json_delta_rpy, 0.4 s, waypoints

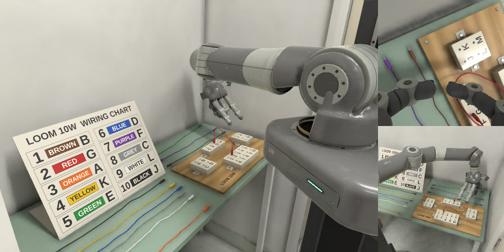R -30 -719 114, -32 12 -94, -10 98 16, 13, tips 0 -19 158, 30 122 159, 0 17 160, -30 125 157. Base. Camera 464 377 562, -27 -88 -38, -96 29 1

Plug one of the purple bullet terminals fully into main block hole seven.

{"arm": {"position": {"x": -4.4, "y": -36.0, "z": -34.7}, "rotation": {"roll": 0.1, "pitch": 13.0, "yaw": 22.1}, "thumb": {"thumb_x": 0.0, "thumb_y": 0.1, "thumb_z": 0.1}, "index": {"index_x": 0.0, "index_y": 3.0, "index_z": -2.8}, "middle": {"middle_x": 0.0, "middle_y": 0.5, "middle_z": 0.2}, "ring": {"ring_x": 0.0, "ring_y": 0.1, "ring_z": -0.1}}}
